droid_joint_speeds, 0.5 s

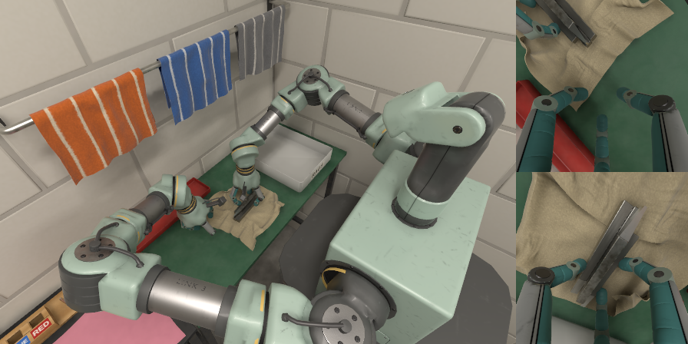R joints 100 20 -123 99 -104 70 -128, 487 -93 840, 0 0 -100, 100 7 0, 53, tips 0 -33 147, 30 18 148, -31 17 148. L joints 100 30 -117 100 -93 61 -144, 505 92 879, 1 -27 -96, -98 17 -5, 46, tips 0 32 147, 26 -16 147, -27 -15 147. Torso joints 346. Base. Camera 49 362 1625, 45 -53 -72, -78 -62 -3

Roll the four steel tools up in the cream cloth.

[-0.01, -0.04, 0.01, -0.01, -0.01, 0.01, 0.05, 0.74, 0.000, 0.006, -0.003, -0.011, -0.006, -0.004, 0.011, -0.006, -0.005, 0.07, 0.03, -0.05, 0.20, -0.11, 0.02, 0.18, 0.61, 0.000, 0.000, 0.000, 0.000, 0.000, 0.000, 0.000, 0.000, 0.000, 0.000, 0.000, 0.000, 0.000]
